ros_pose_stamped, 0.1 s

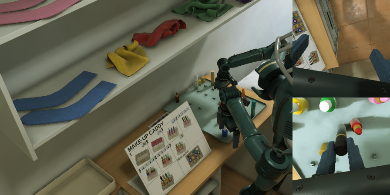R 119 -539 102, 0 0 -100, 87 49 -1, 21. L 351 -32 330, 0 0 -100, 0 100 0, 110. Base. Camera 856 904 1362, -16 -78 -61, -95 28 -12
right_pose: {position: {x: 0.1192, y: -0.5391, z: 0.1017}, orientation: {x: -0.506, y: -0.863, z: 0.003, w: 0.001}}
right_gripper: {position: 0.0208}
left_pose: {position: {x: 0.3510, y: -0.0325, z: 0.3303}, orientation: {x: 0.000, y: 1.000, z: 0.000, w: 0.000}}
left_gripper: {position: 0.1100}
base: {forward: 0.0000, left: 0.0000, turn_left: 0.000}

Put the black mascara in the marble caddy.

right_pose: {position: {x: 0.1192, y: -0.5391, z: 0.1028}, orientation: {x: -0.506, y: -0.863, z: 0.002, w: 0.000}}
right_gripper: {position: 0.0000}
left_pose: {position: {x: 0.3512, y: -0.0325, z: 0.3304}, orientation: {x: 0.000, y: 1.000, z: 0.000, w: 0.000}}
base: {forward: 0.0001, left: 0.0000, turn_left: 0.000}
